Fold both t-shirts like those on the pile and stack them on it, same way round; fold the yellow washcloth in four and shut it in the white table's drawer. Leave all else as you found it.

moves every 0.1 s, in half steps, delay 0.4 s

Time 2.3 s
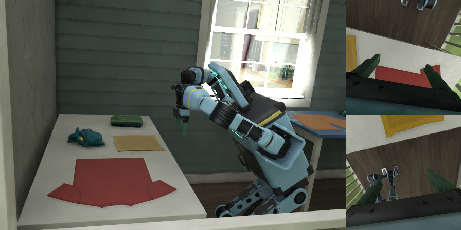C515 R528622731500600500475500597110e576576791 L521630651500600501525501403110e562587586

hold
B503501500
B512502500
B524504500
B536506500
B546508500
B554509500
B560510500
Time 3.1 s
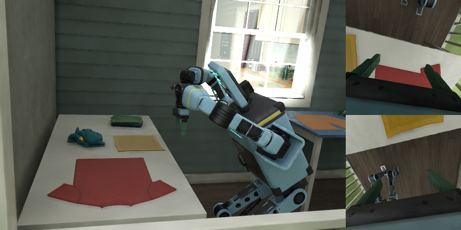C515 R526621730499600500475500597110e574576790 L519630650500600500525500403110e561587585

B563511500
B565512500
B563511500
B559510499
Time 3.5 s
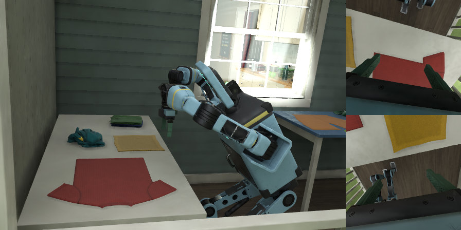C515 R506622721500600500475500597110e557576783 L499630642500600500525500403110e543587578

B554509499
B546508500
B536506500
B525505500
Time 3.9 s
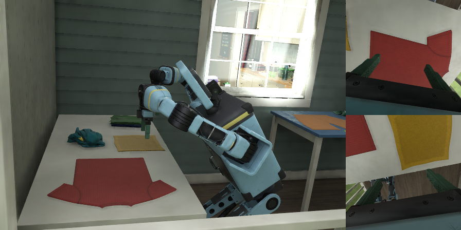C515 R480622709500600500475500597110e531576771 L473630629500600501525501403110e518587566

B513503500
hold
hold
hold
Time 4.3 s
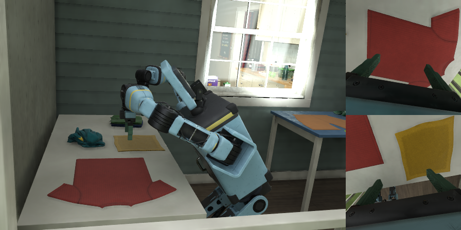C515 R463622702500600500475500597110e512576762 L456631622500600501525501403110e499587558

hold
hold
hold
hold
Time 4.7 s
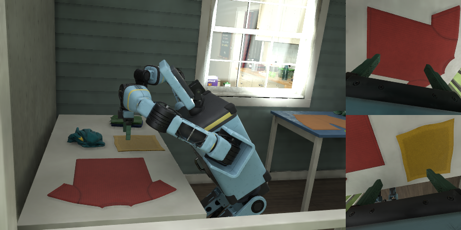C515 R462622701500600500475500597110e510576761 L455630621500600501525500403110e496587556

hold
R500500502
R500502506498502500500
R501504512498506500500
R501506518498508500500
R501508522496512500500e513518517
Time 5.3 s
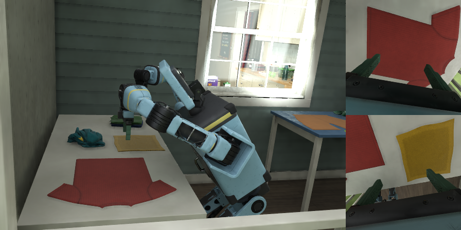C515 R462622701500600500475500597110e510576761 L455630621500600501525500403110e496587556

R501512526494514500500e517522521
R502514528492514498500e518532527
R504518530492516498500e516540529
R504524530490518499500e516546529
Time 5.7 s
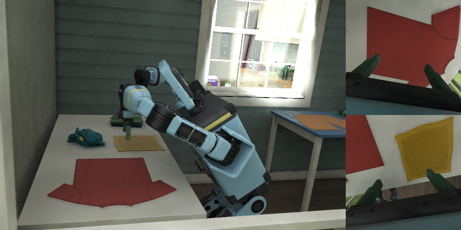C515 R462623703500600498478501598110e511578763 L454630621500600501525501403110e496587556

R506528528490518497500e514552529
R505534522488516495500e510556527
R505538516488514495500
R504540508488514495500
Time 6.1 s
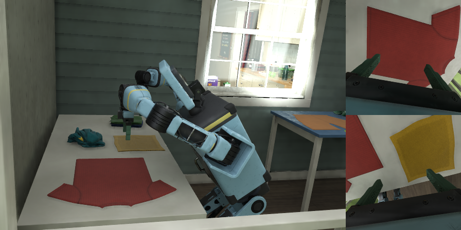C515 R462626709500600493489507599110e514585769 L454630621500600501525501403110e496587556

R504544500488512493500
R503544490488508493500
R503544478490504493500e476570505
R502544466490502493500e464572500
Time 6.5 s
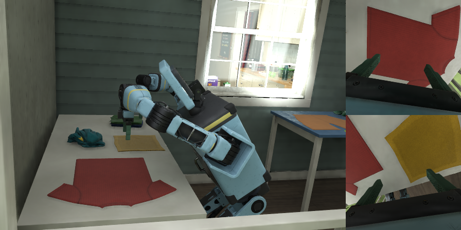C515 R464633714501599484502516599110e516598775 L455630621500600501525501403110e496587556

R502542458492500492500e457570490
R501536450494496494500e449564485
R503532442496492494500e443558477
R502526436498490496500e436544468
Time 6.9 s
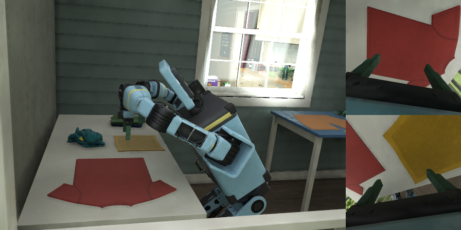C515 R464642712505597474509525596110e513614778 L455630621500600501525501403110e496587556

R504522434502488498500e434536464
R506516434504488500500e431526456
R508512435506486504500e433516454
R510510437506486506500e439504453
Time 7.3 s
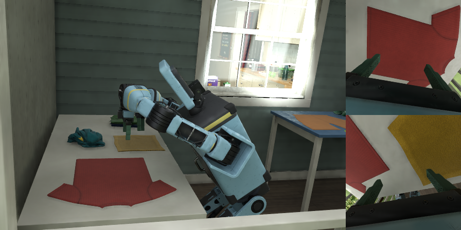C515 R465650701511595470508530595110e502628774 L454630621500600501525500403110e496587556

R511508441508486506500e441498451
R511504447510486507500e443490449
R511502453513486509500e447484449
R512502457513488511500e453478451
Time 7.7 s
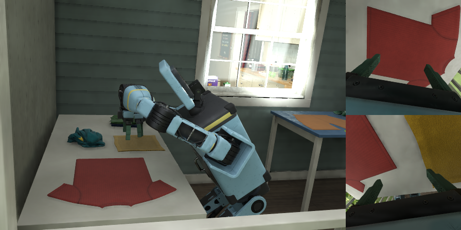C515 R466654687513596474499527596110e487634765 L454630621500600500525500403110e496587556

R510500463513490511500e459474454
R508500469511490511500e468474462
R509500475511490509500e472476462
R507500480511492509500e476476467
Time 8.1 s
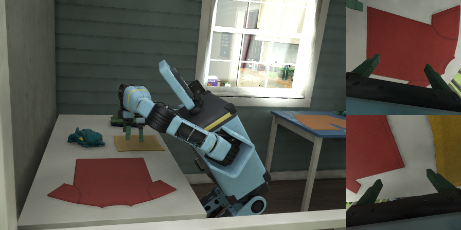C515 R468655675510598483487518598110e475632754 L454630621500600500525500403110e496587556

R505500486509494510500e482478471
R503500488506496508500e487482477
R502500492504498506500e491488484
R502500496504498504500e495486490
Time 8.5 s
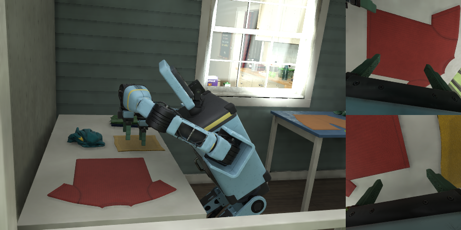C515 R470656668503600493479508597110e467626745 L454630621500600500525500403110e496587556

Re498494496
R500500498
hold
R500498500
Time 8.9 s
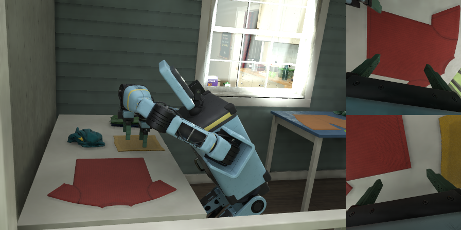C515 R471656665497600498475501597110e464623740 L455630621500600501525500403110e496587556

hold
hold
R500508500500500500493 L529516484502500496492
R500516500500500500486e502500508 L558530467502500492483
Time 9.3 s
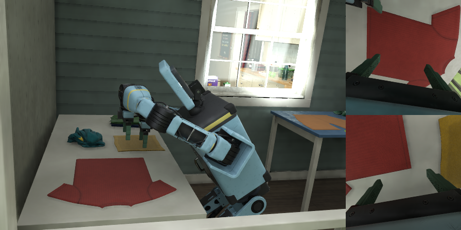C515 R471656665496600499475500597110e463622739 L454630621500600501525500403110e496587556

R502518498e502500508 L568536458501500490500
R502516500500500500492e502504506 L568534460503500490492
R500518502e502508506 L568534460503500490500
R500518502500500500493e502510502 L568536460501500490491
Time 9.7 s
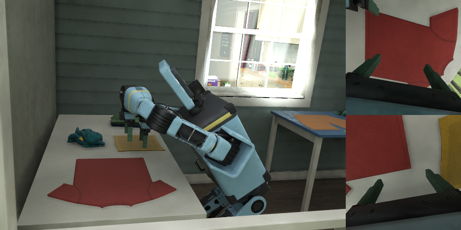C515 R471657665497600499475500597099e464622739 L459633619502600501525500403100e496587554

R500518500e502506502 L570536460501500490500
R500518498500500500493e500510502 L570534460501500490492
R502520500e500512504 L568534460503500488500
R502518500500500500493 L568536460503500488492
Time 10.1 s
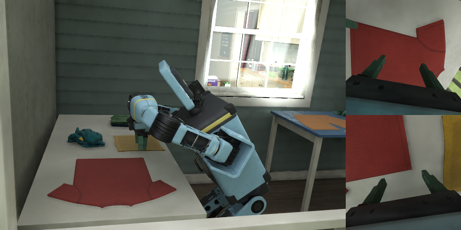C515 R471661665497600499475500597082e464623741 L473640610509600503525501403079e500591540

R500516500 L564538462501500490500
R500516500500500500492 L560540466501500490495e530518458
R500518502 L553546473502500492500
R500518500500500500493 L545552477502500492495
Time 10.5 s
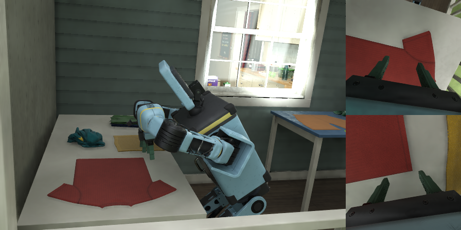C515 R471665665497600499475500597068e464625741 L488648601517599505525500403062e506596528

R502520500 L539558482502500492500
R500518500498500500493 L535560484502500494495
R500518502 L535562486502500494500
R500516502 L533556488502500494500
